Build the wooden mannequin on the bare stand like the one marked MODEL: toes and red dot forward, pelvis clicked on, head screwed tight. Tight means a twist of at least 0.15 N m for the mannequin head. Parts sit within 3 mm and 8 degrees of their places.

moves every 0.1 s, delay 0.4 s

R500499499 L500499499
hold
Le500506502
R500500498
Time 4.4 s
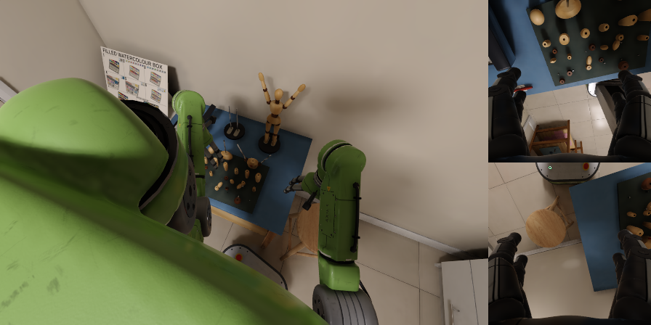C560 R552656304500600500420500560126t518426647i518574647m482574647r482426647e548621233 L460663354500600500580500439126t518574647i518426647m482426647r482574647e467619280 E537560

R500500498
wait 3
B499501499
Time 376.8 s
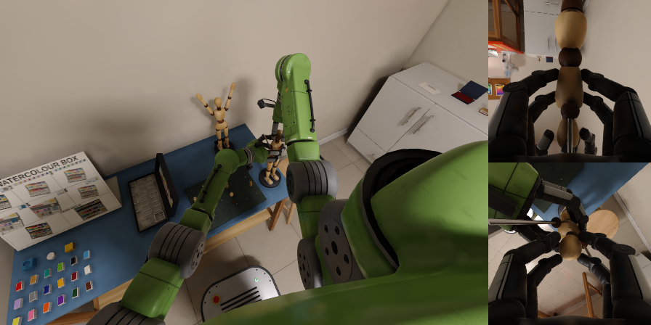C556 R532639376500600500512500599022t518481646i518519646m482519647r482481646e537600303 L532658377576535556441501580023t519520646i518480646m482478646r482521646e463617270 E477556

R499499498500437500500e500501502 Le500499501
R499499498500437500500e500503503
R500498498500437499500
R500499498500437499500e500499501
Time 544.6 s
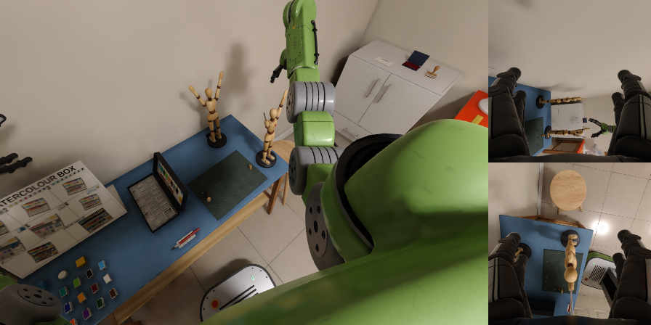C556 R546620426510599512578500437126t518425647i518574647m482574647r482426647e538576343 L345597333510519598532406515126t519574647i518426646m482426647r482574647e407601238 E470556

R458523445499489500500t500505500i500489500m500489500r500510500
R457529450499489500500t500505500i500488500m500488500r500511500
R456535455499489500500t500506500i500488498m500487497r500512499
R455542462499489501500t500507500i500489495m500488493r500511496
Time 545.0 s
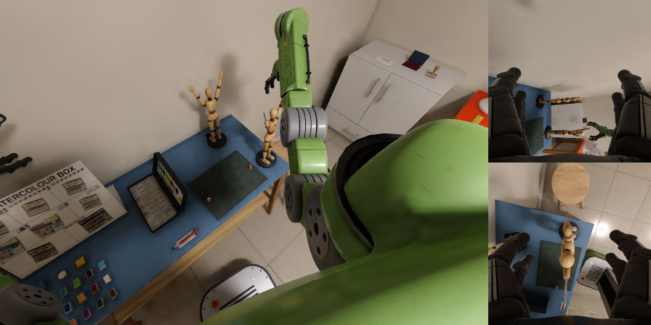C556 R536624413509599515583501444106t518439647i518561647m482561647r482439647e534589330 L345597333510519598532406515126t519574647i518426646m482426647r482574647e407601238 E470556

R455547469499489501500t500508500i500488488m500487487r500512490
R456551475499489500500t500508499i500487486m500488487r500513485
R457554480499489500500t500509495i500489489m500489491r500511488
R458555483499489500500t500509492i500489495m500490496r500510493
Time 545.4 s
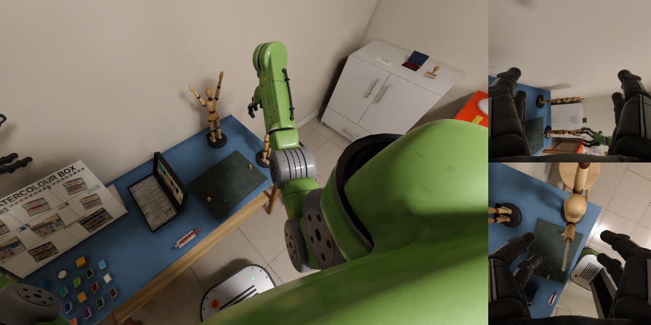C556 R519635393507598517591501458085t518446646i518548646m482547646r482451647e528603312 L345597333510519598532406515126t519574647i518426646m482426647r482574647e407601239 E470556

R459555485500489501500t500510488i500490498m500491499r500510498
R459555485500489501500t500511488i500494499m500494499r500511499
R460556483500489501500t500510492i500494499m500494499r500506499
R460555481500488501500t500508497i500495500r500505500
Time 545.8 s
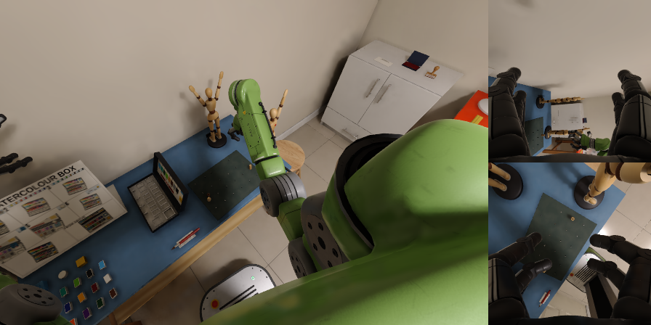C556 R500656382505598517596500472059t518457645i518531632m482530632r482468633e523616302 L345598333510519598532406515126t519574647i518426646m482426647r482574647e407601238 E470556

R460554478500489501500t500506499i500496500m500497500
R459552475501490501500t500505500r500502500
R460550472501492501500t500507500
R463545469501495501500t500503499i500497499m500497499r500503499
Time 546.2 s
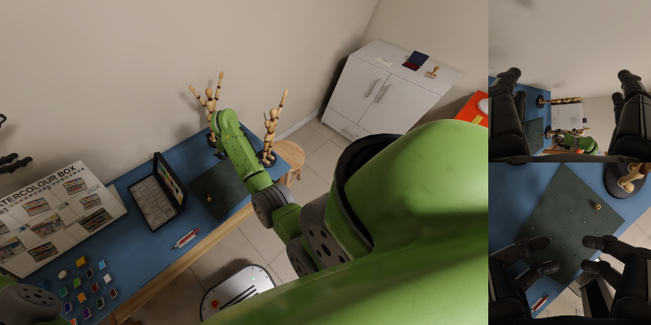C556 R483679376502599517599500487037t518470631i518523631m482522631r482479631e519624298 L345598333510519598532406515126t519574647i518426646m482426647r482574647e407601238 E470556

R467539469t500502500i500500501m500499500r500501500
R476530475t500501499i500498499m500498499r500502499
R486519484t500502500i500501500m500501500r500499500
R495509493i500501500
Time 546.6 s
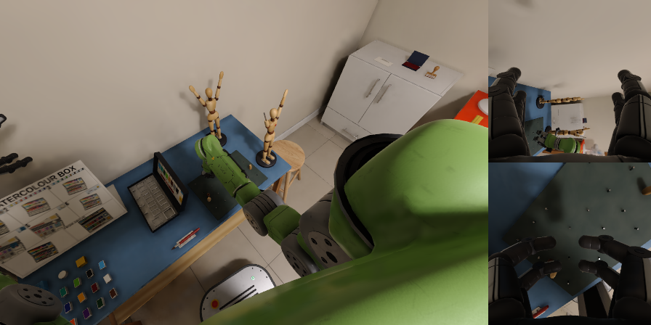C556 R466701366501599516600499501026t518477631i518519631m482519630r482481631e514629296 L345598333510519598532406515126t519574647i518426646m482426647r482574647e407601238 E470556

R500503498m500501501
hold
hold
hold
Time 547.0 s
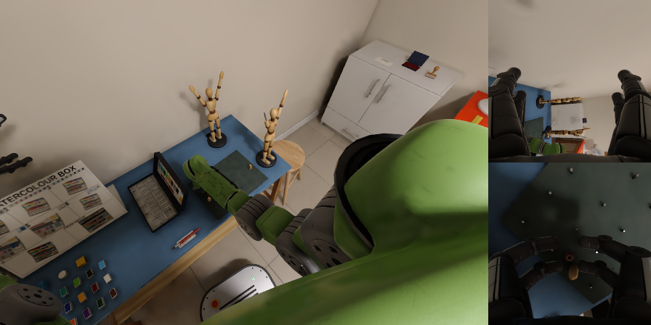C556 R456714356500599517600499503021t518480630i518518630m482518630r482483630e509632294 L345598333510519598532406515126t519574647i518426646m482426647r482574647e407601238 E470556

hold
R501499500
R502499501
hold
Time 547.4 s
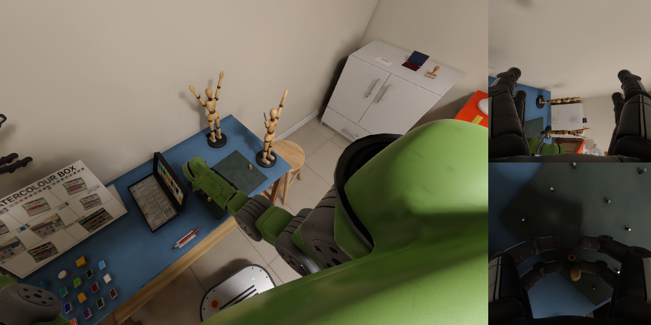C556 R455715356499599517600500503022t518481630i518519631m482519631r482482630e509632293 L345598333510519598532406515126t519574647i518426646m482426647r482574647e407601238 E470556

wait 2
R501507499
R502513499
R502515499
R502511500501499501500
